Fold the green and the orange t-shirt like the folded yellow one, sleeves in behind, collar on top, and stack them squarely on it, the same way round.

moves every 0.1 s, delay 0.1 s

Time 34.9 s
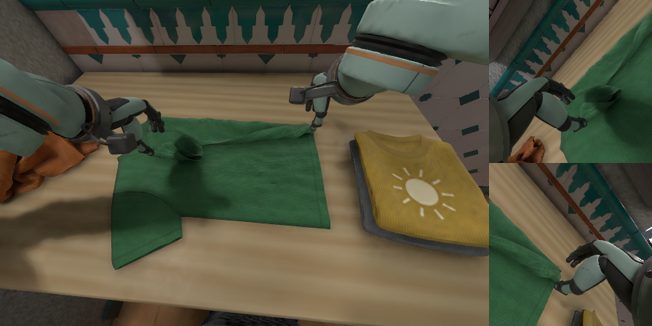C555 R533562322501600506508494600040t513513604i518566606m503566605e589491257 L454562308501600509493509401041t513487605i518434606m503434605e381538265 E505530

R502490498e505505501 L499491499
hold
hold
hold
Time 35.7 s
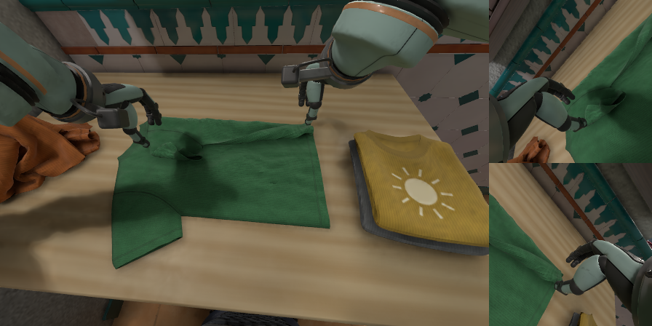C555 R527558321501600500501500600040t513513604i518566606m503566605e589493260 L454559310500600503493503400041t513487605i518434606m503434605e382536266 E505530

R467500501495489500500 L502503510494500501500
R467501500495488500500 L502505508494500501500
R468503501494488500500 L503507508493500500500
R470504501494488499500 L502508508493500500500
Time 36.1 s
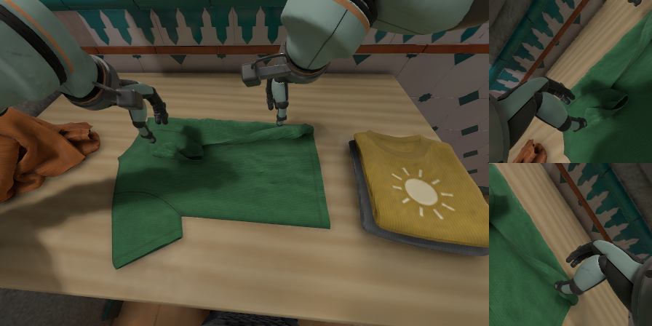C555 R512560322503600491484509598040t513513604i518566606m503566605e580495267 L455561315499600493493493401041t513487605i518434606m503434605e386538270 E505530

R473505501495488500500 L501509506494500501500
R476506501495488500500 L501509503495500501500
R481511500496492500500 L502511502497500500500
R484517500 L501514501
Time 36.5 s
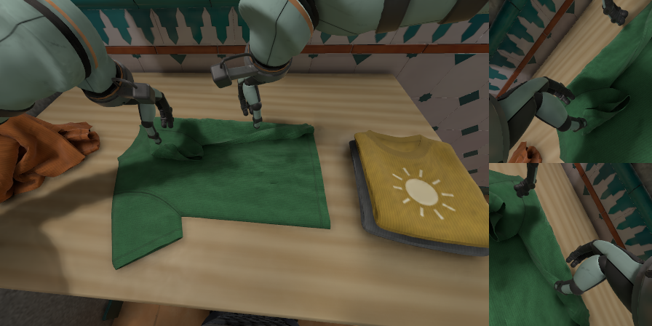C555 R500563322507598484467518593040t513513604i518566606m503566605e571499272 L455566317499599484493483402041t513487605i518434606m503434605e388540273 E505530

R488522500500499500500 L501514500
R491523499 L501513500
R496514499 L501507500
R499503499 L501501499
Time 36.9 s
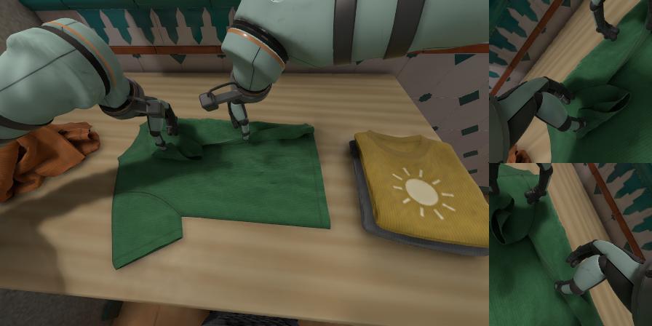C555 R495573323507598483466519592040t513513604i518566606m503566605e566504276 L455573318499599483493483402041t513487605i518434606m503434605e388544273 E505530

hold
hold
R506499496 L500498495
R512499494 L500498492
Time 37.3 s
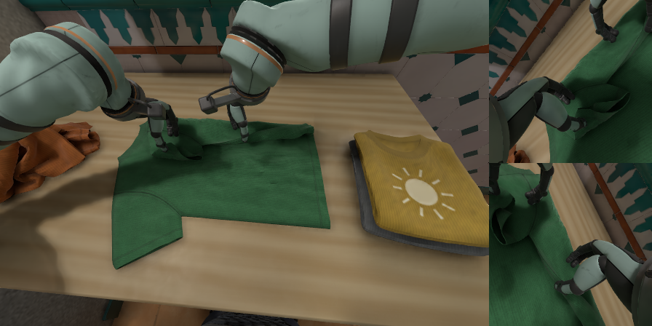C555 R495573323507598483466518592040t513513604i518566606m503566605e565505277 L455573318499599483493483402041t513487605i518434606m503434605e388545273 E505530

R516498493 L500498490
R517498492 L500498488
R517498492 L500498488e498501498
R518499492 L500498488e499503499
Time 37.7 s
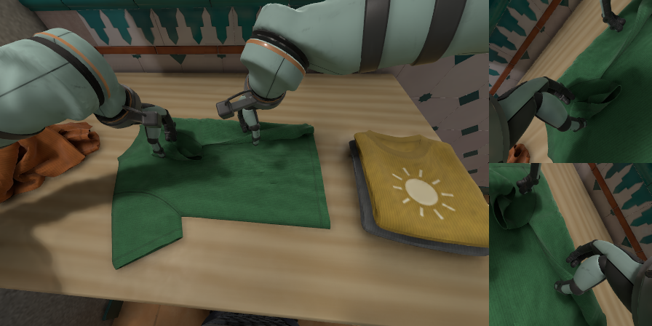C555 R502573320507598483466518592040t513513604i518566606m503566605e571504275 L455573313499599484493484402041t513487605i518434606m503434605e386543271 E505530

R519499491 L500498488
R519498491 L500498487
R520497491 L500498487
R521498491 L500498487
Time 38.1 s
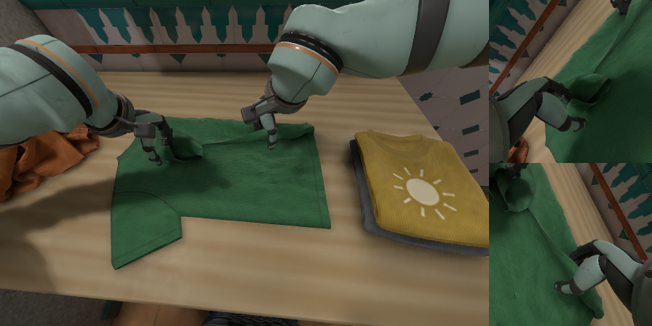C555 R510573316507598483465518592040t513513604i518566606m503566605e579502272 L454573308499599484493484402041t513487605i518434606m503434605e384542269 E505530

R521499492 L500498488
R521499492 L500498488
R521498492 L500498488
R521498492e516499490 L500499487
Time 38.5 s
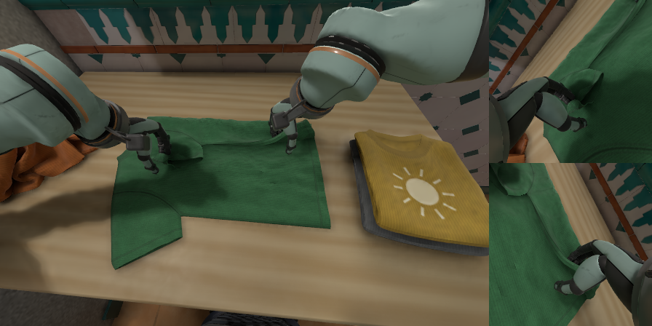C555 R518573314507598483465518592040t513513604i518566606m503566605e587502268 L454573304499599483493483402041t513487605i518434606m503434605e382540267 E505530

R521499491 L499499487
R520499491 L499498486
R520498491 L499498485
R520499490 L499499486
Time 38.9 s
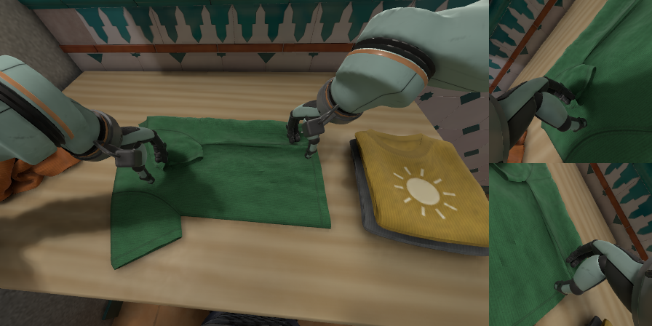C555 R526572310507598483465518592040t513513604i518566606m503566605e595501263 L454572298499599484493483402041t513487605i518434606m503434605e381538264 E505530

R518499491 L500499487
R515499492 L500498488
R512496493 L499496489
R509493493 L499493490e500500499
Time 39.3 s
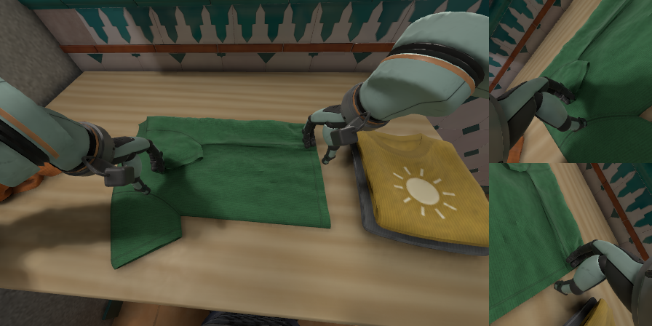C555 R535572306507598483466518592040t513513604i518566606m503566605e602502257 L453572292499599483493483402041t513487605i518434606m503434605e379536262 E505530

R507489493 L499488492e500502501
R506485494 L498485493e501501501
R505483496 L498484494
R504484496 L498485495
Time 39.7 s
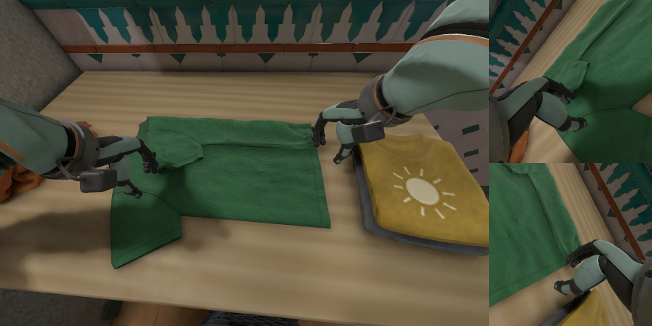C555 R538568304507598483466518592040t513513604i518566606m503566605e606502253 L452568289499599483493483402041t513487605i518434606m503434605e379535261 E505530

R502490497 L499490496
hold
hold
R500499499
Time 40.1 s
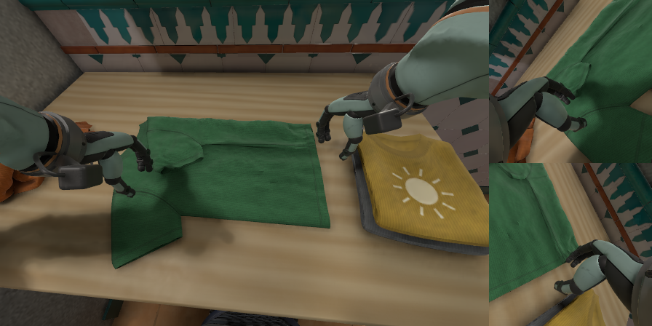C555 R539565304507598483466518592040t513513604i518566606m503566605e606501251 L452565288499599483493483402041t513487605i518434606m503434605e378533260 E505530

L500497499
R500493498e501499501 L500493498e500493498
R500486498501500500500e502496500 L500487498e500482494
R500481497e501490499 L500481498501500500500e500475492
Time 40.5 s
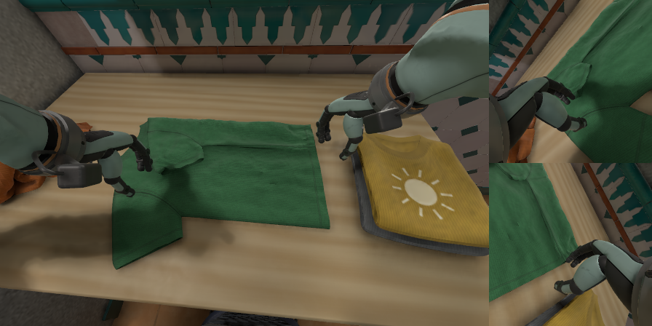C555 R539564304507598483466518592040t513513604i518566606m503566605e607501251 L452565288499599483493483402041t513487605i518434606m503434605e378532260 E505530

R501477497e500486498 L500477497e501472491
R500473498e499484498 L501473498e502471492
R500474499501500500500e498483498 L501474499e502473494
R500478500e498481497 L500478499e501476495
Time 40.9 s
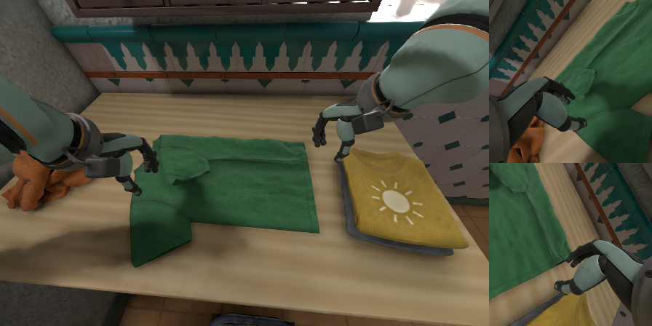C551 R539566311507599484466517592040t513513604i518566606m503566605e608509257 L453567296499599484492484402041t513487605i518434606m503434605e379532264 E505530

R500480499e497481497 L500479499e501478494
R500481499e497482498 L500480499501500500500e502479495
R501479499e497481497 L500478499e502477495
R501478499e496480497 L500478499e502476495
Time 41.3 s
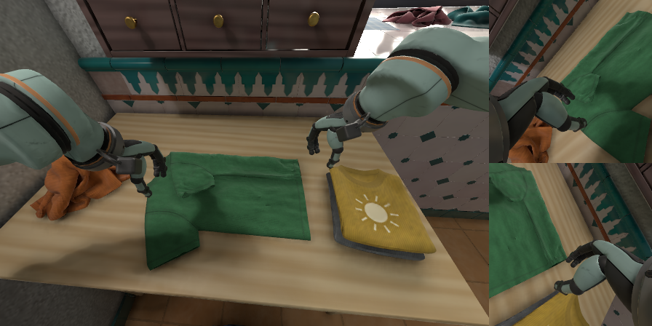C548 R540571319507599485466517593040t513513604i518566606m503566605e607514263 L453572304498599485492484402041t513487605i518434606m503434605e380535268 E505530

R500480499e496482498 L501480499e502479496
R500480500e496483498 L501480500e502480496
R500482500e496484498 L500481500e502481496
R500483499e497485498 L500483499e502482496
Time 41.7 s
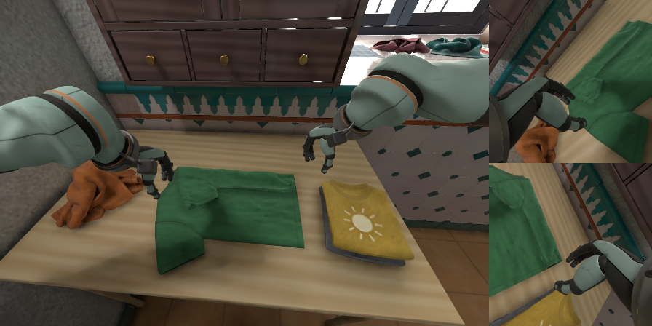C544 R541575326507599485466517593040t513513604i518566606m503566605e606517268 L454575311499599485492485402041t513487605i518434606m503434605e381537273 E505530

R501481499500500501500e497484498 L500481499500500500500e502480496
R501479499e496481498 L501478499e503477496
R500479499500500500500e495482499 L500478499e503477496
R500480500e495483499 L500480500499500500500e503477496
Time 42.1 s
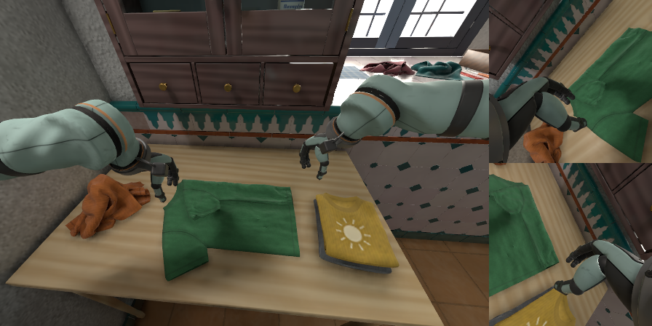C541 R541579333506599484466517593040t513513604i518566606m503566605e606521273 L455579318498599484492484402041t513487605i518434606m503434605e383540278 E505530

R500484500499500500500e495485500 L500483501e503479497
R501489501e496489500 L501489500e502484497
Re498497501 L501495500e502492499
R500499499 L500498500500500500500e500498500
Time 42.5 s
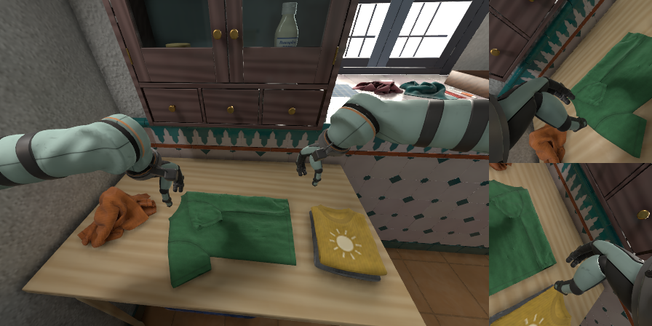C539 R542584339506598483466518592040t513513604i518566606m503566605e605525278 L455584324499599483492483402041t513487605i518434606m503434605e384541282 E505530

hold
hold
hold
hold
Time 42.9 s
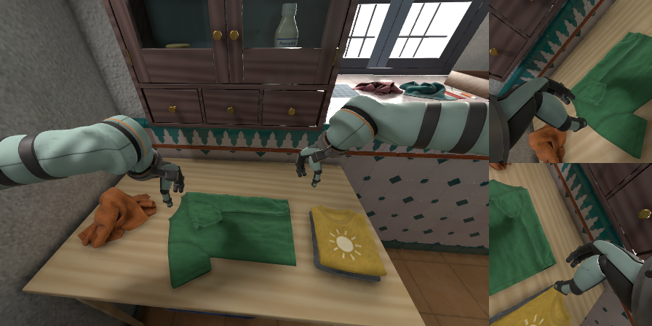C539 R542584339506598483466518592040t513513604i518566606m503566605e605525278 L455585324499599483492483402041t513487605i518434606m503434605e384540281 E505530

hold
R498499498499502502500
R493500497498504506500
R487501495497506509500e498503503
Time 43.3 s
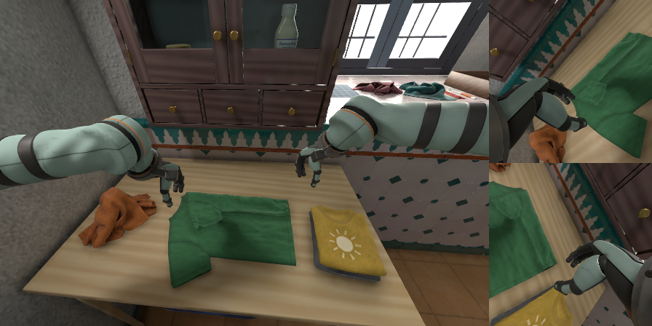C539 R541584339504598482468518593040t513513604i518566606m503566605e605525278 L455584324499599483492483402041t513487605i518434606m503434605e384540281 E505530

R483502493495509513500e498503503
R478501492493511517500e499505503
R474501490491514520500e499508504
R470500489488517522500e499510505
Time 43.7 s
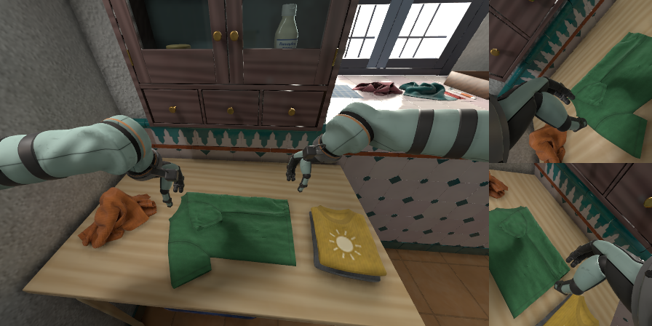C539 R532586336479595475477521595040t513513604i518566606m503566605e605527279 L455584324499599483492483402041t513487605i518434606m503434605e384540281 E505530

R467498489484520525500e499511505
R465495489480523528500e499510505
R465493489477526531500e500511504
R466490490473528532500e499513505
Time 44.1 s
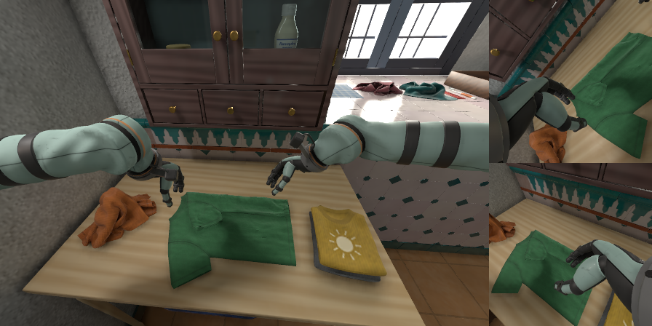C539 R515584331437570466496541591040t513513604i518566606m503566605e604530281 L455584324499599483492483402041t513487605i518434606m503434605e384540281 E505530

R468486492468529533500e499514505
R470484495463531535500e500518505
R475483499458532535500e501518504
R481484503453532536500e500518504
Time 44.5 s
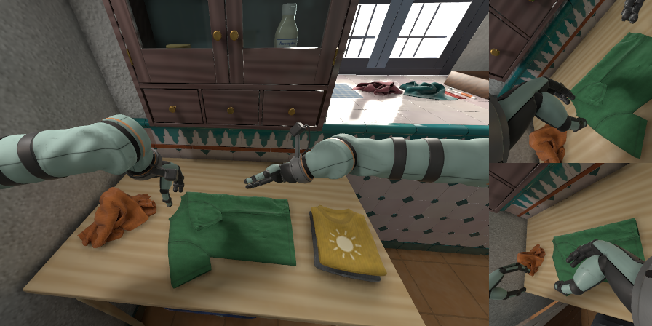C539 R500577329402513483500581558040t513513604i518566606m503566605e604536283 L455584324499599483492483402041t513487605i518434606m503434605e384540281 E505530

R486486506450532537500e499518504
R491487509447531538500e499520504
R496490512444530539500
R502496514441530541500e499522503
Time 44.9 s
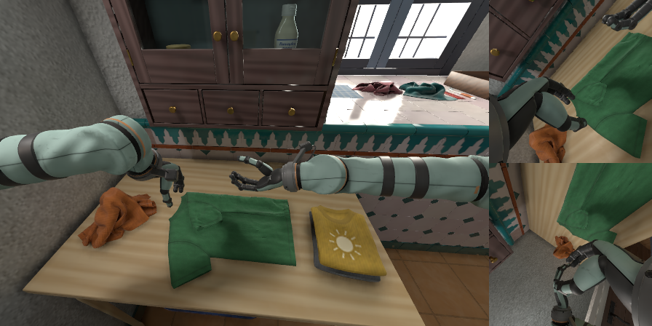C539 R495571334410469532468595502040t513513604i518566606m503566605e604543284 L455584324499599483492483402041t513487605i518434606m503434605e384540281 E505530

R508500515440531543500e501521501
R514506514440532545500e500521501
R519513512441533546500e500521500
R523521509443534545500e500520499
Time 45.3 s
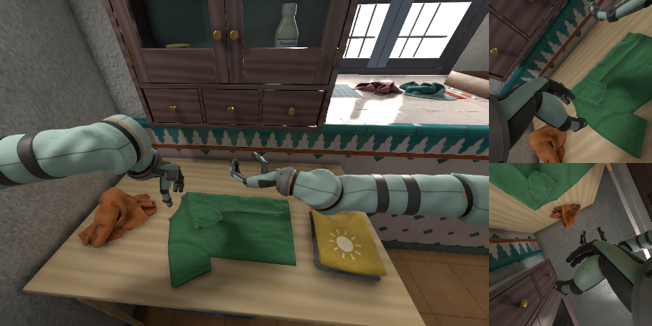C539 R501573344466492594408523469040t513513604i518566606m503566605e604551285 L455584324499599483492483402041t513487605i518434606m503434605e384540281 E505530

R526528503446535543500e500519499
R526533495450536539500e500519499
R526536487454537535500e500518498
R525536480458537530500e500516498
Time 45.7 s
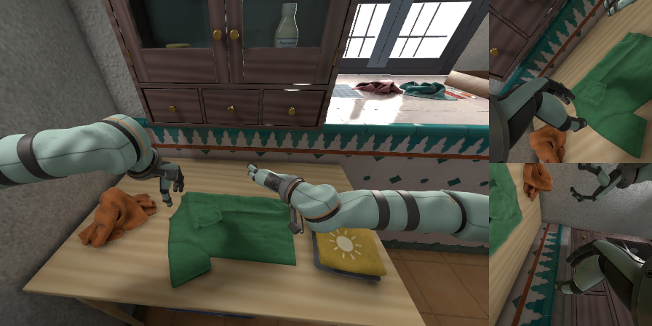C539 R513588344501559581414459530040t513513604i518566606m503566605e604559284 L455584324499599483492483402041t513487605i518434606m503434605e384540281 E505530

R524535475463535525500e501515497
R522531472468533520500e501514497
R520526471473531515500e499512498
R517522471477527511500
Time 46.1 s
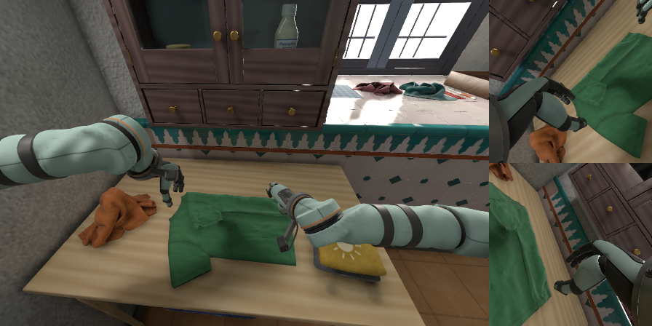C539 R522603333504591542454464581040t513513604i518566606m503566605e605566283 L455584324499599483492483402041t513487605i518434606m503434605e384540281 E505530

R515517473481523508500
R513513476484520505500e499508499
R511509479487517503500e498508499
R509506482491513501500e499506499
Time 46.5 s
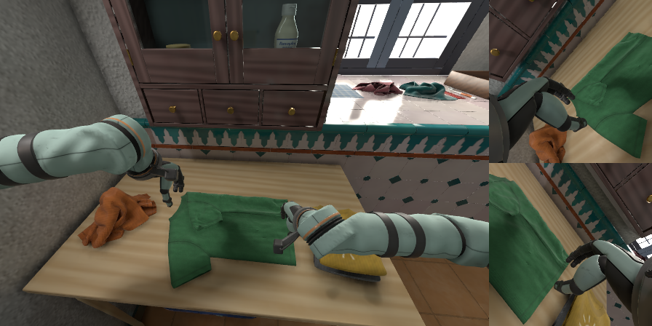C539 R529613320501600510494490599040t513513604i518566606m503566605e605571282 L455584324499599483492483402041t513487605i518434606m503434605e384540281 E505530

R507504486493510501500e499504499
R505502491495507500500e499503500
R503501495498504500500
hold
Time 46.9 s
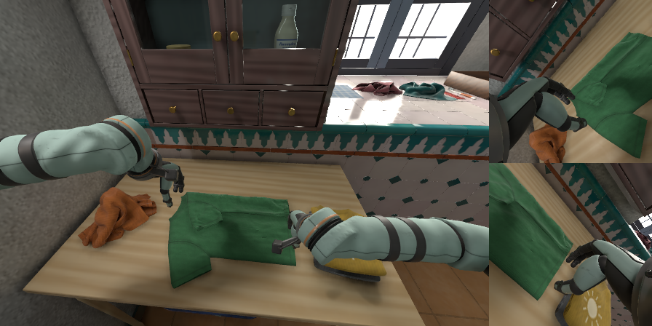C539 R532615315500600500508500600040t513513604i518566606m503566605e605573281 L455584325499599483492483402041t513487605i518434606m503434605e384540281 E505530

hold
hold
E501508
E505530
E509555
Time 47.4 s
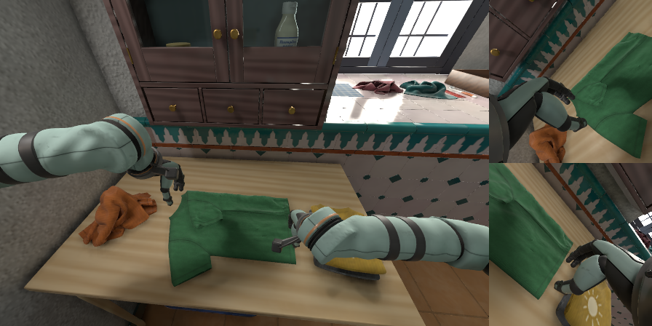C540 R532615314500600500509500600040t513513604i518566606m503566605e605573281 L456584325499599483492483402041t513487605i518434606m503434605e384540282 E505531

E512569
E510561
hold
hold
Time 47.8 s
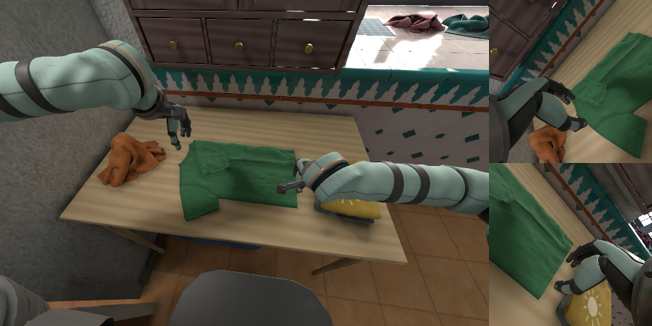C553 R536610316500600500513500599040t513513604i518566606m503566605e607568279 L459580329498599483488483402041t513487605i518434606m503434605e386535289 E507545

hold
hold
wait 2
R500498498
R500499498 L501499499
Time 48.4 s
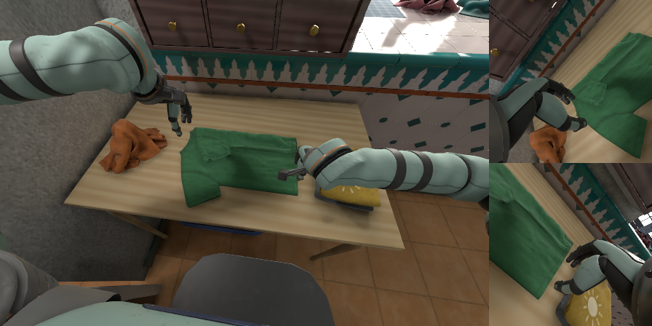C557 R537609316500600500513500599040t513513604i518566606m503566605e607567279 L460578330498599483487483402041t513487605i518434606m503434605e387534291 E508548

Re500500498 Le501500501
Re499498495 L500500499e501498500
R500499499e499496493 Le501495499
Re498494492 Le501494499
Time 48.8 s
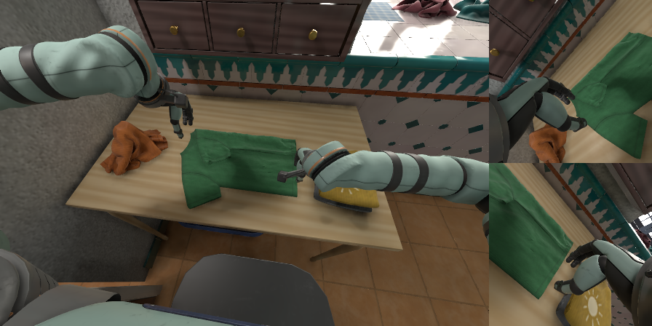C556 R537612317500600500513500599040t513513604i518566606m503566605e607569279 L461581332498599483487483402041t513487605i518434606m503434605e387536292 E508548

Re498493490 Le502494499
Re498492490 Le502493499
Re497491490 Le502493499
Re497490490 Le502493498
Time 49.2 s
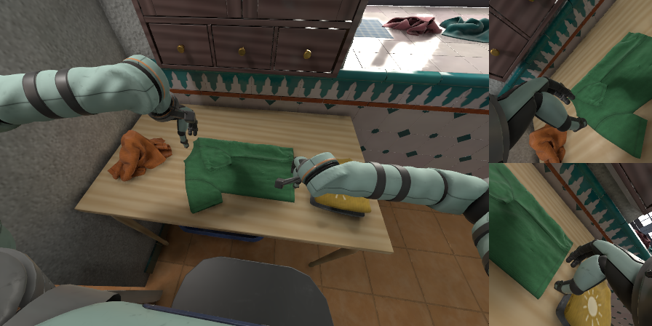C554 R537621322500600500514500599040t513513604i518566606m503566605e607574280 L461590336498599483487483402041t513487605i518434606m503434605e388541295 E508548

R501499499e497489491 L500498499e502492498
Re497491493 Le502494499
Re498493495 Le502495499
R500498499e498494496 Le502496499
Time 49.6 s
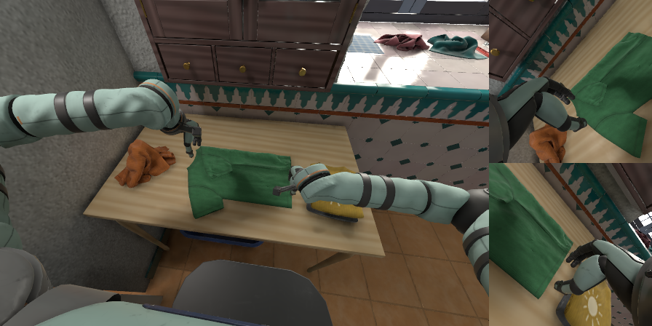C552 R538630325500600500514500599040t513513604i518566606m503566605e606579280 L462599340498599483487483402041t513487605i518434606m503434605e389547298 E508548

Re499496497 L500498499
hold
R500498499500500500500
hold
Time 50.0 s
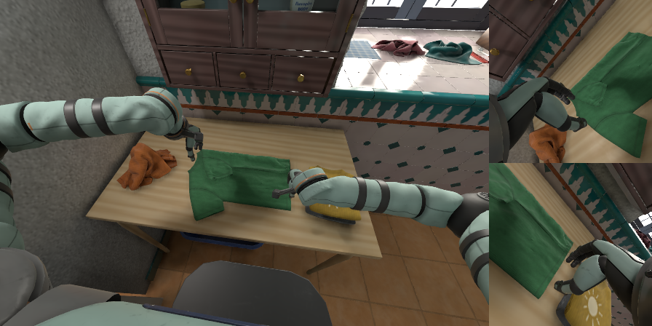C552 R538632326500600500514500599040t513513604i518566606m503566605e606580280 L462602341498599483487483402041t513487605i518434606m503434605e390548299 E508548

hold
hold
R500502498t500503500i500497500m500497500 L500510496501500500500t500496500i500504500m500503500
R500507497t500505500i500495500m500495500 L499523492t500494500i500506500m500505500
